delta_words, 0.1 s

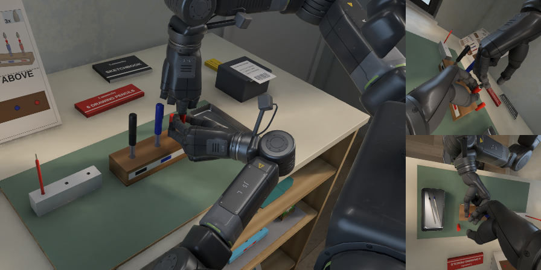R 8 427 704, -12 76 63, 14 64 -75, 18, tips 15 30 124, 24 63 126, 6 63 125, -10 40 66, -21 39 60. L 13 483 689, -48 21 85, 87 0 49, 9, tips 14 -35 125, 23 -58 125, 7 -59 125, -11 -43 56, -22 -42 51. Base. Camera 1376, 7 60 80, 99 -12 0

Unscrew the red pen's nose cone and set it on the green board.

R left 7 down 3 near 3 ccw 31 open 4t500500500i500502500m501505502r500500500l500500500 L right 0 tipaway 0 close 9t501482494i498511496m499507497r500500500l501501501 B500500500
